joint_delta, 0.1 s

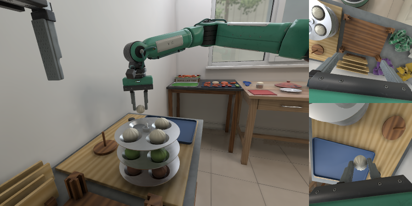R joints 105 35 -111 87 -77 79 -61, 662 -209 973, 0 0 -100, 94 33 0, 36. L joints 113 36 -97 85 -72 99 -131, 639 205 1152, 0 0 -100, 0 100 0, 110. Torso joints 612. Base. Camera 449 302 1164, 27 -91 -31, -96 -27 -5

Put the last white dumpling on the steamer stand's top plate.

R510460518514512512553499 B500500500
